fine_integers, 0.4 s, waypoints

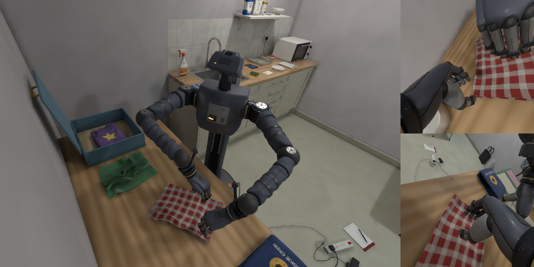R 535 49 896, 0 -4 -100, 10 99 -4, 37, tips 15 21 124, 21 73 126, 4 73 126, -12 73 121, -28 75 109. L 666 143 891, 1 -3 -100, -40 92 -4, 37, tips 15 -21 124, 21 -73 126, 4 -72 125, -12 -73 122, -28 -75 109. Base. Camera 1068 160 1690, -76 -20 -62, -32 94 9
53536,4931,89628,1497,31350,-579,3663,1471,2102,12441,2106,7265,12560,374,7264,12552,-1226,7330,12142,-2753,7507,10928,66650,14325,89103,-6432,30666,-552,3676,1497,-2084,12441,2134,-7269,12578,374,-7249,12502,-1229,-7288,12195,-2752,-7494,10885,0,0,0

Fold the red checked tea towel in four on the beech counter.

51794,11591,84763,666,31372,-840,3686,1450,2146,12435,2103,7271,12558,378,7220,12548,-1223,7287,12138,-2743,7498,10922,66570,12916,84838,-3231,31223,-798,3647,1508,-2120,12443,2131,-7225,12576,380,-7204,12497,-1226,-7245,12192,-2747,-7463,10884,-9,0,1
